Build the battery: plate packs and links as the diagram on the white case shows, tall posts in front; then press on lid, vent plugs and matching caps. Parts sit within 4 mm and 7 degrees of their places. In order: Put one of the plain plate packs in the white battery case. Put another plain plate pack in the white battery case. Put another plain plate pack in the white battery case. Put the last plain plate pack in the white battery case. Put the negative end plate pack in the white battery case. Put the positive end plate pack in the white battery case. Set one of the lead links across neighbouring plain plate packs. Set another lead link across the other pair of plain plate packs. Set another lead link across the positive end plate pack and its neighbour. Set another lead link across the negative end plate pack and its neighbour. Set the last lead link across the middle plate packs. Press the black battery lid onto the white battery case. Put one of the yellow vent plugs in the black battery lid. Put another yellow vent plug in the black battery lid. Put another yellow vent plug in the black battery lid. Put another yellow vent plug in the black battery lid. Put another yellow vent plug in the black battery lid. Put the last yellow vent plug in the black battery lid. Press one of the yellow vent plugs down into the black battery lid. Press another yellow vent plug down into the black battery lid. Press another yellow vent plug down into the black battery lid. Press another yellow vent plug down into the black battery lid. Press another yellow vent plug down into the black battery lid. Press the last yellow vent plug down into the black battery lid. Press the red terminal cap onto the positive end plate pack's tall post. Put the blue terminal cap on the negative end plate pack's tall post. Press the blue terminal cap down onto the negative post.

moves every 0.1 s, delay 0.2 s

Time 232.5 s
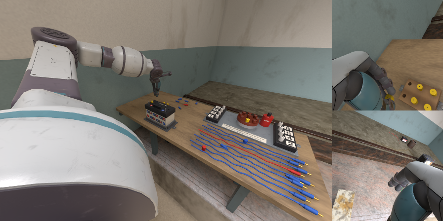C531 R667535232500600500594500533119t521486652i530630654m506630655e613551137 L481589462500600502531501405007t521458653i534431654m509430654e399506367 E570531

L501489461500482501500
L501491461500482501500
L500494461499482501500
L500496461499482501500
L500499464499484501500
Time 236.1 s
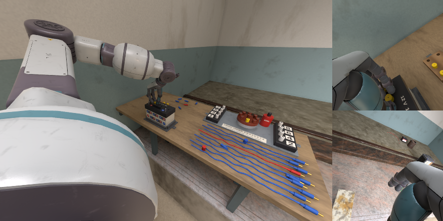C531 R667535232500600500594500533119t521486652i530630654m506630655e613551138 L480588426497600503577504436016t521463653i534426654m509428653e401502366 E570531

L501501501m500495502
L502500500
L501498500
L499496501
L498492502
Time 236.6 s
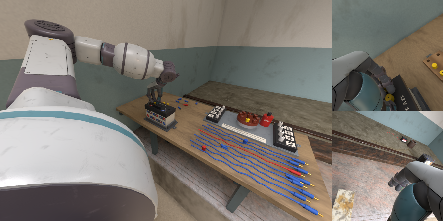C531 R667535232500600500594500533119t521486652i530630654m506630655e613551137 L481588426497600503577504436015t521461653i534426654m509424654e401502366 E570531

L499489502m501499501
L502488508500503499500i500499500
L505490517500507499500i500498500m500500499
L507494526499511500500m499501499
L509497532499514500500i500498500
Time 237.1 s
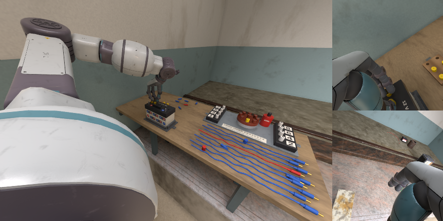C531 R667535232500600500594500533119t521486652i530630654m506630655e613551138 L482583431498600502573503432016t521461653i534425654m510423655e401501365 E570531

L510500536500516499500
L511502539500517499500
L511505540500517499500
L511507540500517499500
L511509540501518499500
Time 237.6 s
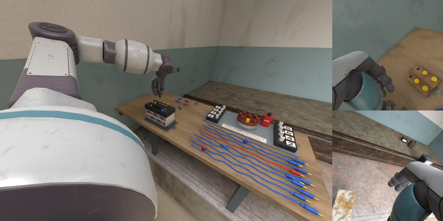C531 R667535232500600500594500533119t521486652i530630654m506630655e613551137 L487583448498600501553501415017t521461653i534424654m509424654e403504369 E570531

L511511541501518499500
L511515541501518499500
L511520540500517499500
L511527538500516499500
L510533535501515499500
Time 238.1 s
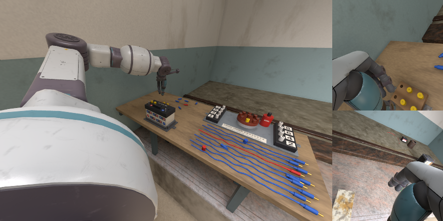C531 R667535232500600500594500533119t521486652i530630654m506630655e613551137 L493591470499600499522499402017t521461653i534424654m509424654e408512374 E570531

L507534526501511499500
L504531516501507499500
L502525507501504499500
L501518503
L501510501
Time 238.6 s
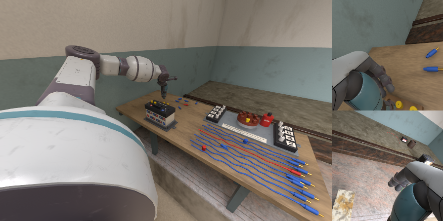C531 R667535232500600500594500533119t521486652i530630654m506630655e613551137 L496606480500600499507499400017t521461653i534424654m509424654e414521379 E570531

L500504500
hold
hold
L500504499t500502500i500498500m500498500
L500508500500500501500i500497500m500497500
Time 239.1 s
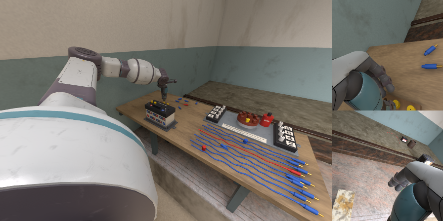C531 R667535232500600500594500533119t521486652i530630654m506630655e613551137 L496608480500600500507500400017t521461653i534424654m509424654e414521379 E570531

L500513500t500502500
L501514500
L500514500
L500512500
L499509500
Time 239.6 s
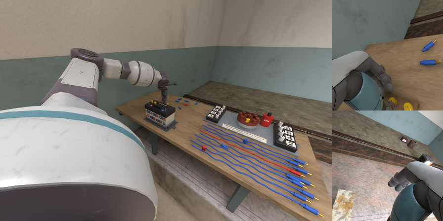C531 R667535232500600500594500533119t521486652i530630654m506630655e613551137 L496613480499600500507500400022t521463653i534421654m509421654e415523380 E570531

L499506500
Le498505500
hold
hold
hold
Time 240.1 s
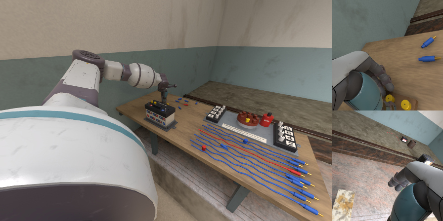C531 R667535232500600500594500533119t521486652i530630654m506630655e613551137 L495616480499600500507500400022t521463653i534421654m509421654e415525380 E570531

Lt500498500m500501500
Lt500494500i500504500m500505500
hold
Lt500494500m500505500
Lt500500499i500504500m500505500
Li500504500m500505500
Lm500505500
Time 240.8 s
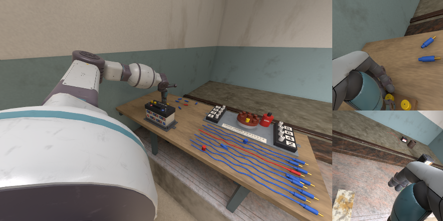C531 R667535232500600500594500533119t521486652i530630654m506630655e613551138 L495616480499600500507500400013t521459654i534425654m509426654e415525380 E570531

Lt500501500i500504500m500500499
Li500504501m500499500
Lt500501500i500504500
Lt500498500i499500500m500501500
Lt501492498i499502498m500504498
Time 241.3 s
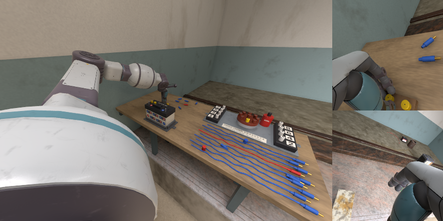C531 R667535232500600500594500533119t521486652i530630654m506630655e613551137 L495616480499600500507500400011t521461653i534430655m509429654e415525380 E570531

Lt501489497i499502498m500505498
Lt501492498m500503499
Lt501492498i499504499m499504499
L500498500
L501496500
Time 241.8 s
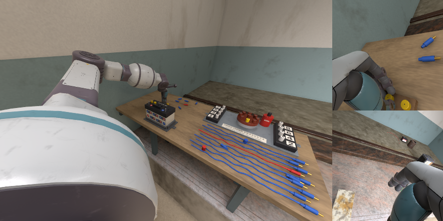C531 R667535232500600500594500533119t521486652i530630654m506630655e613551137 L495616480499600500507500400008t522459653i534430654m509430654e415525380 E570531

L500493500t501492498i499505498
L500490500
L499482498
L499475496500498500500t500490498
L498467489501495500500m500504498
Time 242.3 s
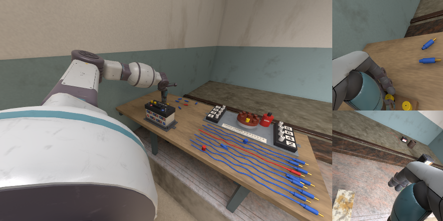C531 R667535232500600500594500533119t521486652i530630654m506630655e613551137 L495612480499600500507500400007t522458653i534430654m508431654e414523380 E570531

L498464480500493500500i499506498
L496464470500489500500t501490497
L494467463500485500500t501488496m500505498
L493474458500483500500i498507498m500506498
L493479457500483500500t501488496
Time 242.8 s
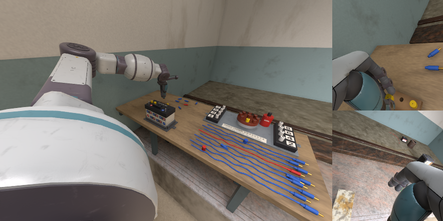C531 R667535232500600500594500533119t521486652i530630654m506630655e613551137 L494594468500600501523501403007t521458653i534430654m509431654e408514375 E570531

L494484456500483501500
L494487456500482501500
L493490455500482501500
L493492455499482501500e496495496
L493494455499482501500e498498498
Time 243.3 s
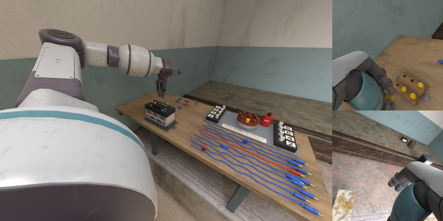C531 R667535232500600500594500533119t521486652i530630654m506630655e613551137 L490586448500600503549503413007t521458653i533430654m509432654e404506369 E570531

L494496457499483501500
L495498462499485501500
L496498469499487501500
L497500477499490501500
L497501484499493501500
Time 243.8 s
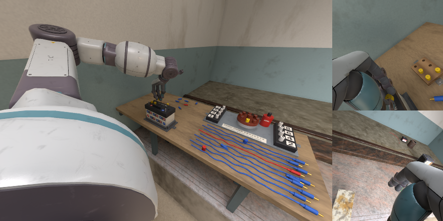C531 R667535232500600500594500533119t521486652i530630654m506630655e613551137 L487583427498600504572504430007t521458653i533430654m509432654e402504368 E570531

L498501492
Lt501492498i499505498m500503498
hold
hold
L501503499499500500500
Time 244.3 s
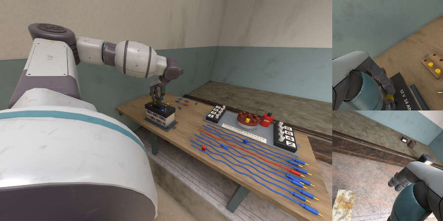C531 R667535232500600500594500533119t521486652i530630654m506630655e613551137 L486583422497600503577504436007t521458653i534430654m509431654e402504368 E570531

L502506498
L502508499
L501508500
L500508500
L500507500
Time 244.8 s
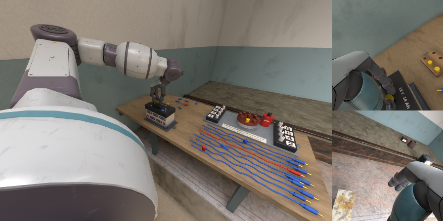C531 R667535232500600500594500533119t521486652i530630654m506630655e613551137 L486586421497600502577504436007t521458653i534430654m509431654e403505369 E570531

L500505500
L500503500
L500503500
hold
hold
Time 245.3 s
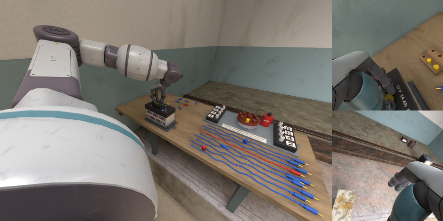C531 R667535232500600500594500533119t521486652i530630654m506630655e613551137 L486588421497600502577504436007t521458653i534430654m509431654e404505369 E570531

L500501500t501490497m499504498
Lt501491498m499503499
hold
Lm500503499
hold
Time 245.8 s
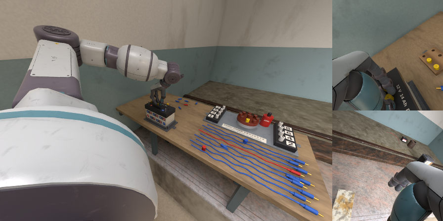C531 R667535232500600500594500533119t521486652i530630654m506630655e613551137 L486589421497600502577504436007t521458653i534430654m508431654e404505369 E570531

Lt501491497m500504498
hold
hold
hold
hold
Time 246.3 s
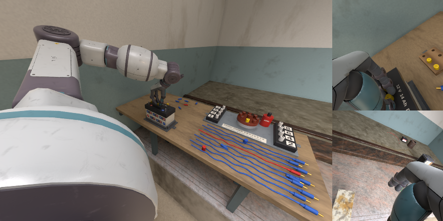C531 R667535232500600500594500533119t521486652i530630654m506630655e613551137 L486589421497600502577504436007t521458653i534430654m509431654e404505369 E570531

hold
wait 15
Lt500492498m500503499
hold
hold
hold
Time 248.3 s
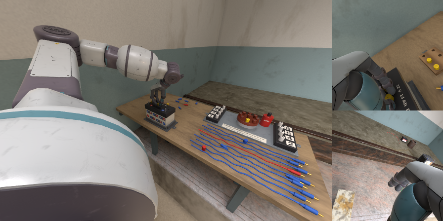C531 R667535232500600500594500533119t521486652i530630654m506630655e613551137 L486589421497600502577504436007t521458653i534430654m509431654e404505369 E570531

Lt500494498i499504499m500502499
Lt500498500i500501500m500501500
Lt500501500i500499500m500499500
hold
Lt500501500i500499500m500499500
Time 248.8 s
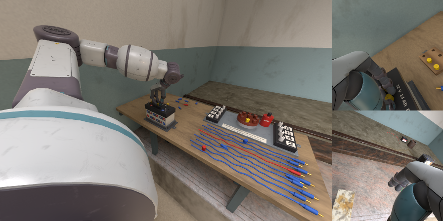C531 R667535232500600500594500533119t521486652i530630654m506630655e613551137 L486589421497600502577504437008t521459653i534429655m509431654e404505369 E570531

Lt500501500i500499500m500498500
Lt500503500i500497500m500497500
Lm500496500
Lt500503500
Lm500496501
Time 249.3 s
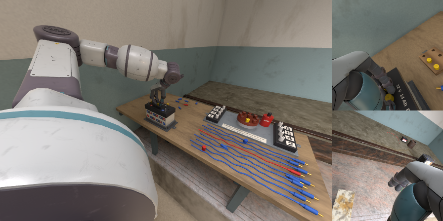C531 R667535232500600500594500533119t521486652i530630654m506630655e613551137 L486589421497600502577504437013t521461653i534426655m508429653e404505369 E570531

Lt500499500
L501500500t500498500
L502499499
L501498500
L499496501t500499500m501499501
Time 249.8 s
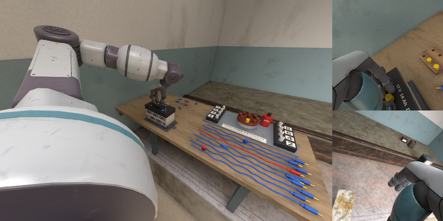C531 R667535232500600500594500533119t521486652i530630654m506630655e613551137 L487588421497600502577504437015t521461653i534426655m508426654e404505369 E570531

L498491501
L499488502i500499500m500499500
L500488508500504499500i500498500
L501491516500508499500
L501494524500511500500m500499500e495500497
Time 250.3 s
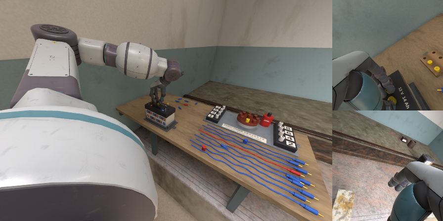C531 R667535232500600500594500533119t521486652i530630654m506630655e613551137 L486584422498600502576503435015t521460653i534425655m509425655e403504368 E570531

L501497529499513500500t501500500
L501500534499515499500
L501501536500517499500
L501503537501517499500
L501505537501517499500
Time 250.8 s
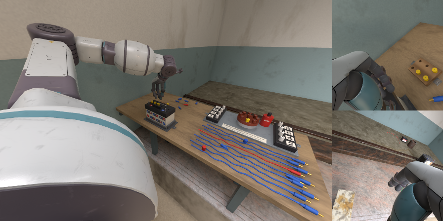C531 R667535232500600500594500533119t521486652i530630654m506630655e613551137 L487583437498600501558501419016t522460653i534424655m509424655e401504367 E570531

L501508538500517499500
L501512537500518499500
L501515537500518499500
L501519537501517499500
L501526536501516499500
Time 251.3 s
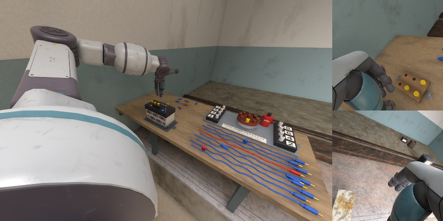C531 R667535232500600500594500533119t521486652i530630654m506630655e613551137 L488588456499600500531500405016t522460653i534424655m509424655e402507368 E570531

L501533533501515499500
L501535525500512500500
L501532516501508500500
L501526507
L500518503501501499500
